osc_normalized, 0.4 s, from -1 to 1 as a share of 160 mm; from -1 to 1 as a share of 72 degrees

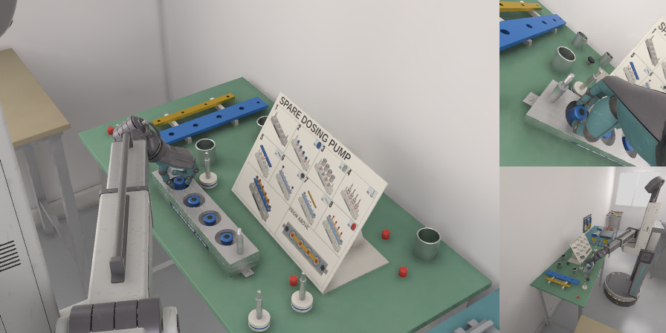R 418 627 54, 1 1 -100, 100 -4 1, 26, tips 14 25 122, 24 67 123, 6 66 123, -8 29 64, -18 31 56. Base. Camera -100 -688 1220, 38 68 -63, 87 -49 -1

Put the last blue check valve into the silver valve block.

[-0.042, -0.002, 0.130, 0.001, 0.040, 0.000, 0.23, 0.006, -0.015, 0.007, 0.001, 0.040, 0.001, 0.000, 0.045, 0.001, -0.007, 0.006, 0.061, -0.004, 0.000, 0.036, 0.000, 0.000, 0.000]
